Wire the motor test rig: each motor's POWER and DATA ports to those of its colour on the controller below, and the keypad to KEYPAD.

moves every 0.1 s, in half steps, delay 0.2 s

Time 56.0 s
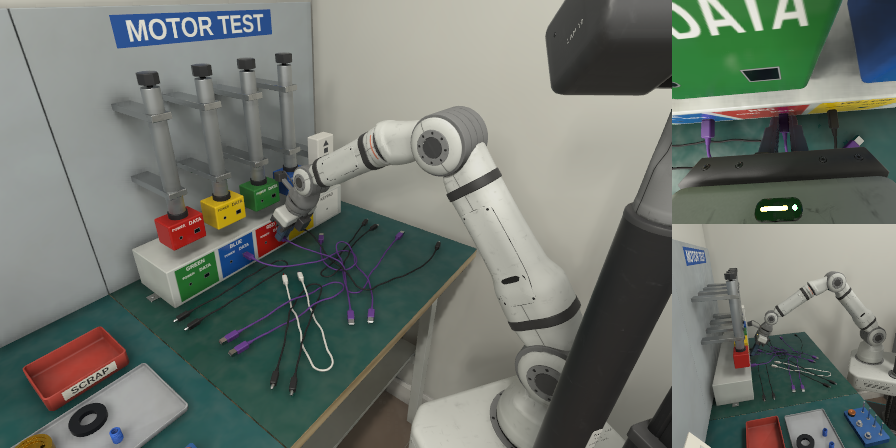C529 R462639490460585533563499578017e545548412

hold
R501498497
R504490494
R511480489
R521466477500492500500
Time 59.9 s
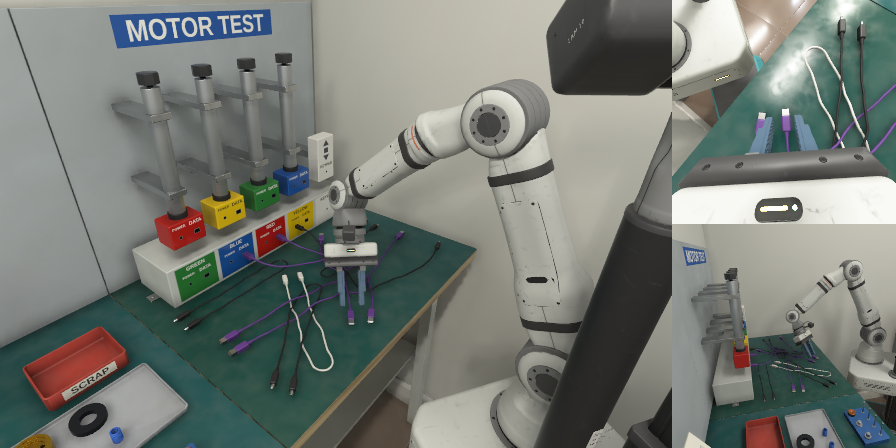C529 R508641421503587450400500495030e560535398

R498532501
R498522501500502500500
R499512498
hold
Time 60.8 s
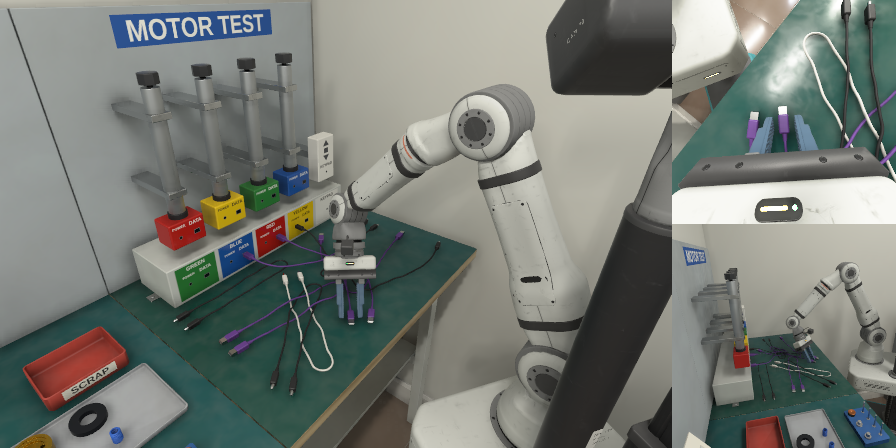C529 R507648421501587450400500497030e557537401

hold
hold
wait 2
R500486500
R501470502
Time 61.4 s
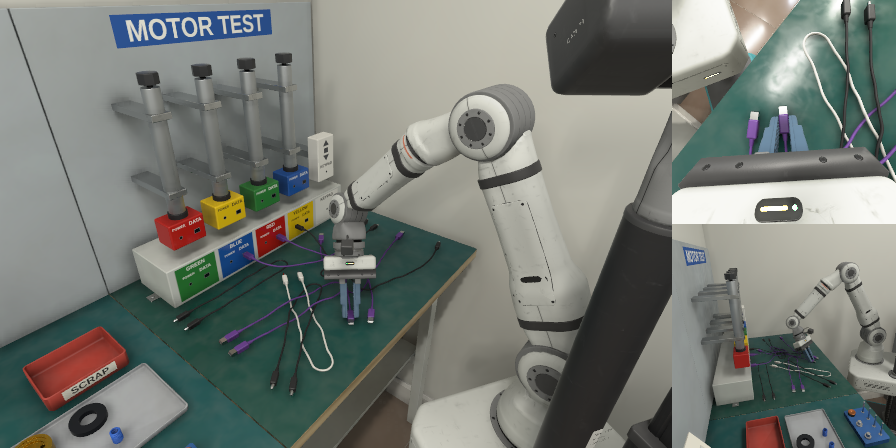C529 R507648421501587450400500497014e557537401

R501446502500502500500
R499430509500506500500
R495434527500518500500
R491452550500534500500
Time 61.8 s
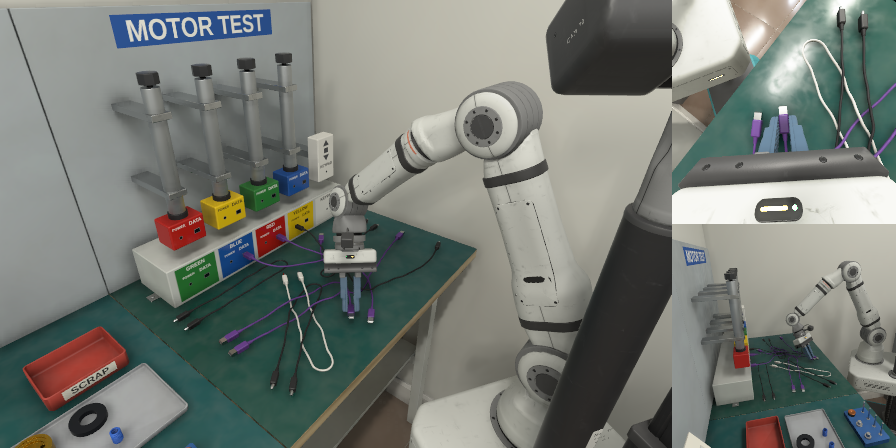C529 R507642421501587450400500498014e559535398

R486476576498548501500
R483492592498558501500
R481500599500564500500
R480500595500566500500
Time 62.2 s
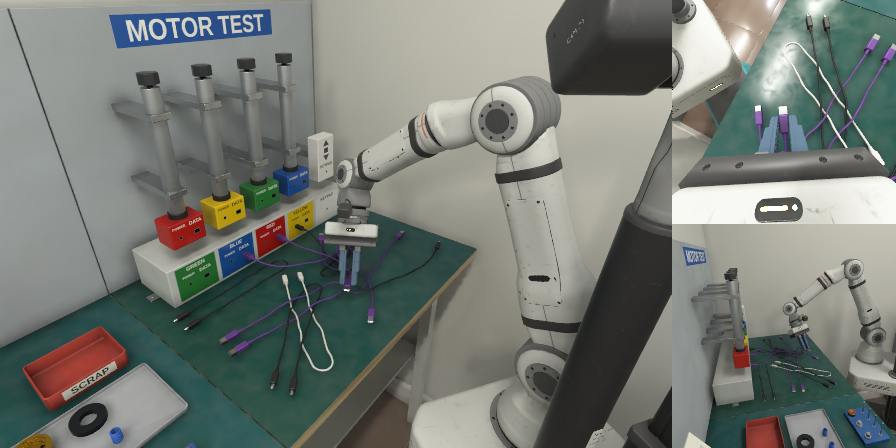C529 R506632431490587451402500520014e564534399

R479500587500566500500
R480502582500564500500
R480500578503564501500
R479500576503564501500
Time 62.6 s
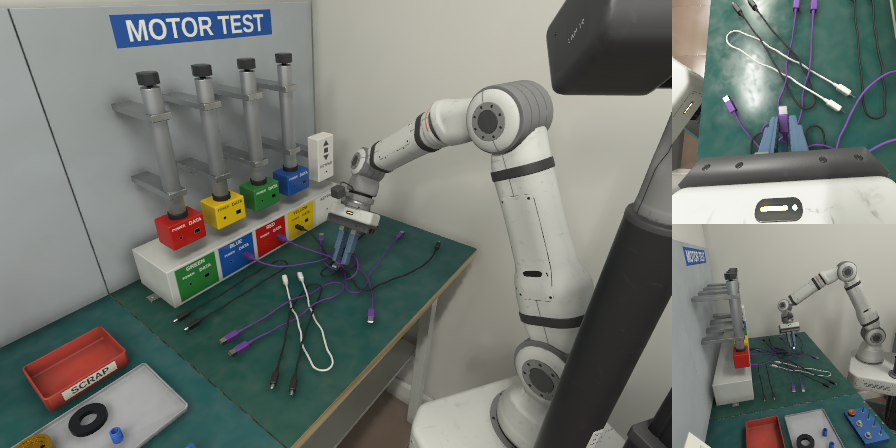C529 R502632449471586458418500558014e565537406

R481498573501566502500
R481500575500566500500
R482500577500564500500
R480500578502564499500
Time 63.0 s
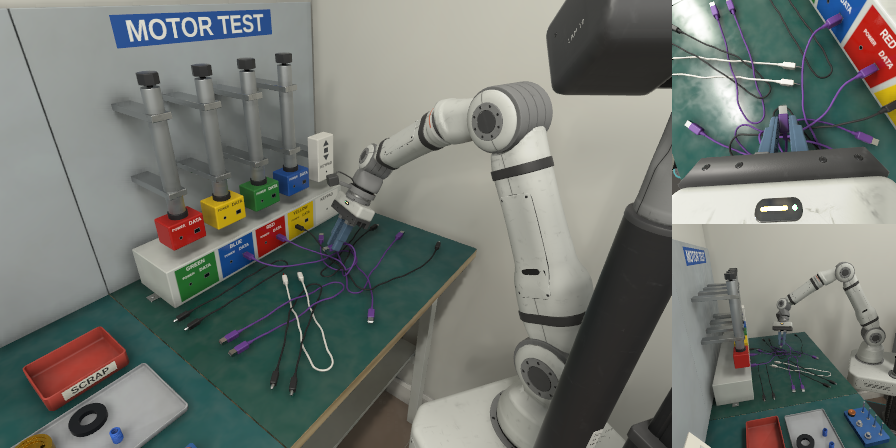C529 R498632465455586476453500588014e566537409

R479498581503564501500
R479498581503564501500
R478500583501566502500
R477500581500564500500
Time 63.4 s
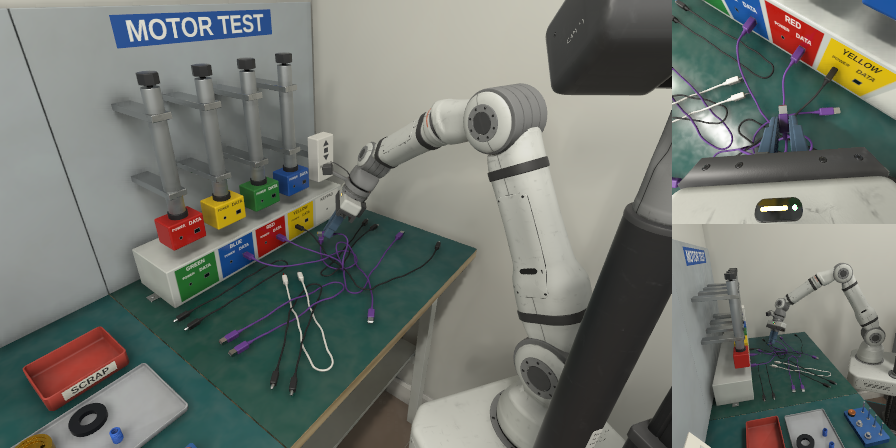C529 R493631484449586503505500600014e565539411

R477504575500558500500
R478510568503552501500
R483522551503536501500
R484530532500520500500
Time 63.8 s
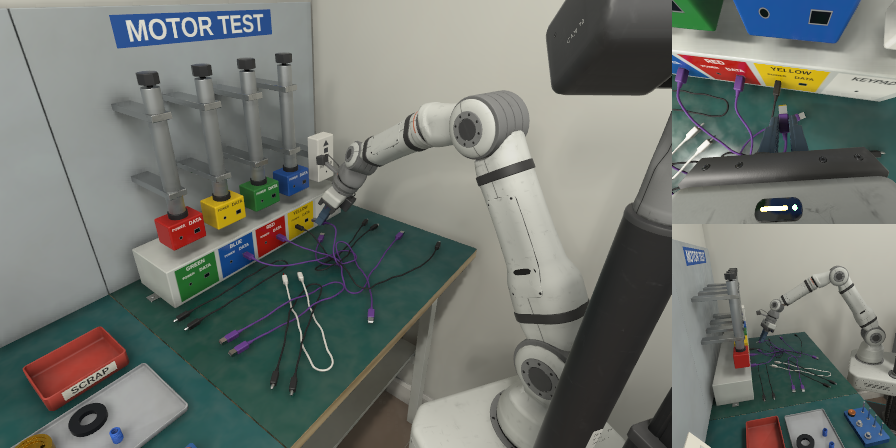C529 R489632499454586523544500590014e560543415

R487530518500508500500
R492522507
R499510503
hold
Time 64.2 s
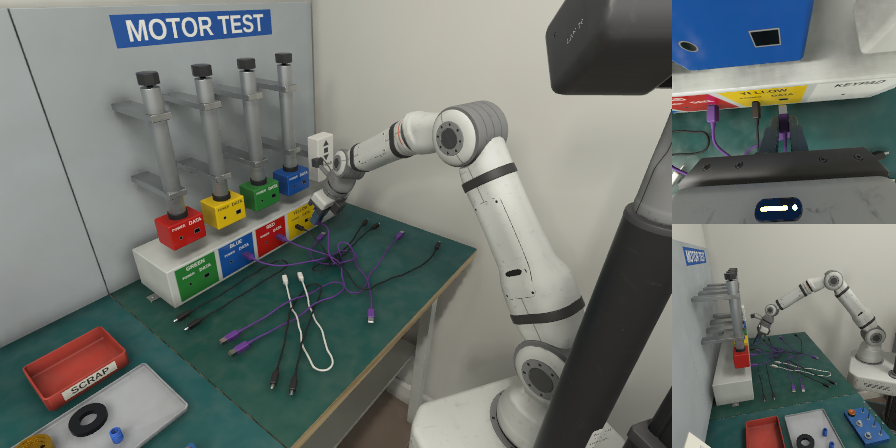C529 R485637509460585533563500578014e555547420

R500500500
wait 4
R498498501
R495498504
R492500507
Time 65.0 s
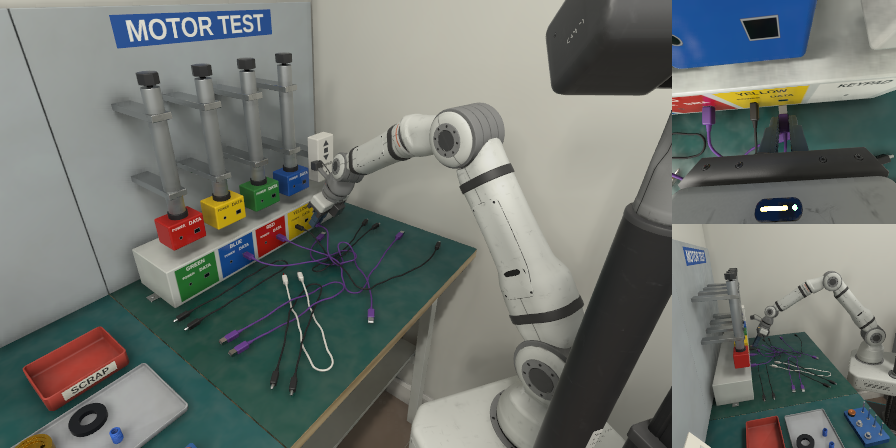C529 R484639509460585533563500578014e555548420

R493500509
R492500507
R492500507
R490500508
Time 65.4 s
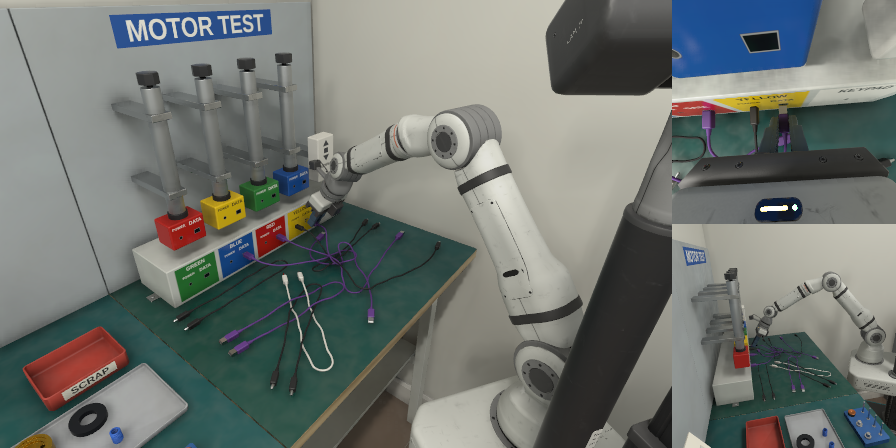C529 R483639510460585533563500578014e554549421

R488498509
R488498509
R486498509
R485498512
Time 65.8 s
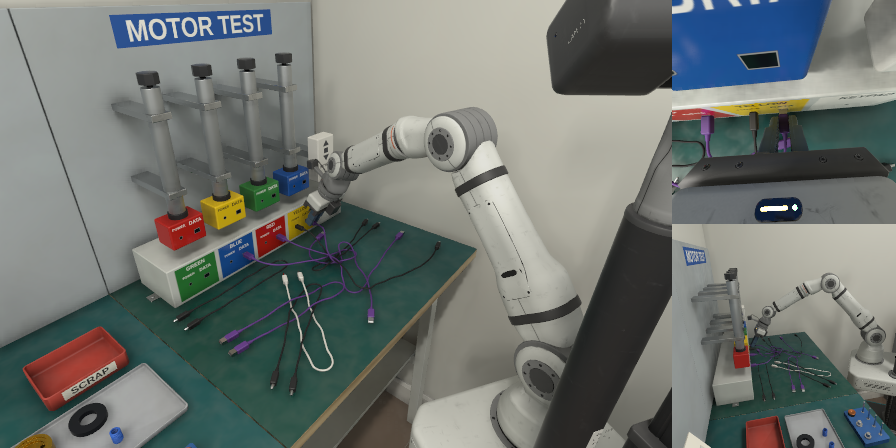C529 R482639511460586533563500578014e553551422

R483498513
hold
hold
R494498502
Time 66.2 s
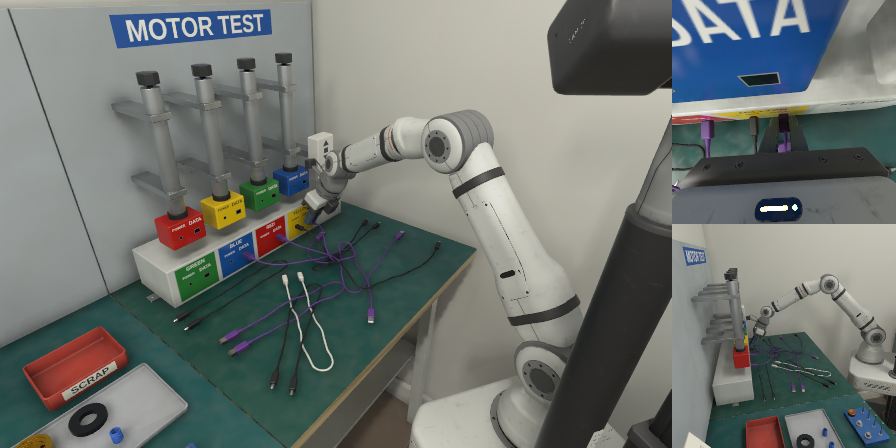C529 R481639512461586532563500577014e552552424

R501498497
hold
R503498497
hold
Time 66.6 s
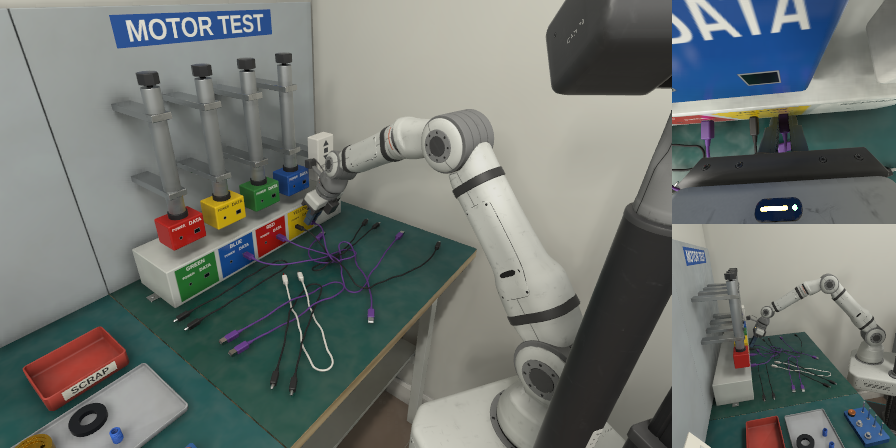C529 R481639512460586533563500577014e552551423

hold
R500498500
hold
hold
hold
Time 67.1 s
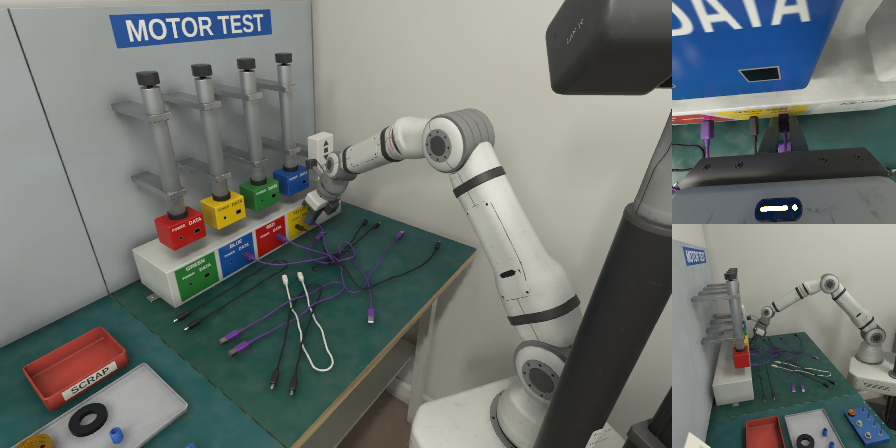C529 R481639512460585533563500578014e552551423

R500498500500500500516
hold
hold
hold
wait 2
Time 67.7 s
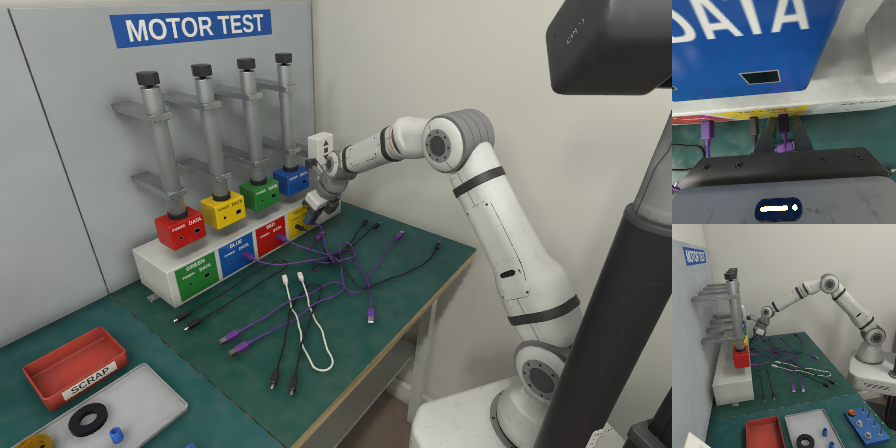C529 R481639512460585533563500578026e552551423

R503496497
R508488493
R515476488503496501500
R523460483503488501500
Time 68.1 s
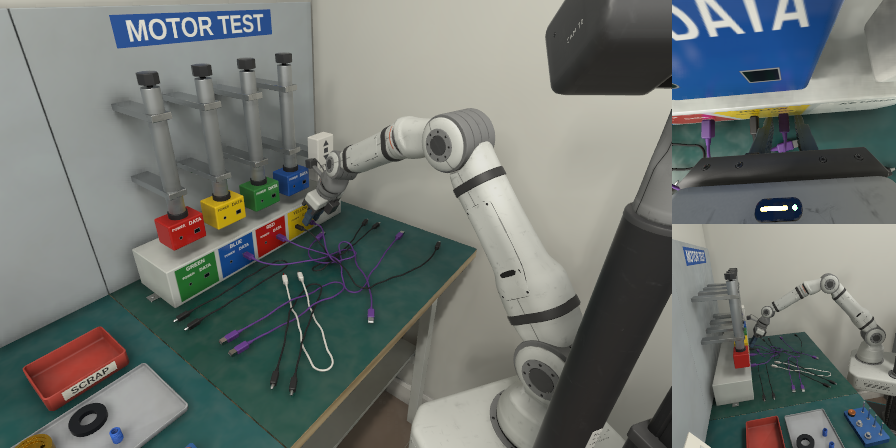C529 R481639512460585533563500578030e552551423

R532454482504476500500
R532456484506460504500
R529470487508446505500
R527486492509440507500
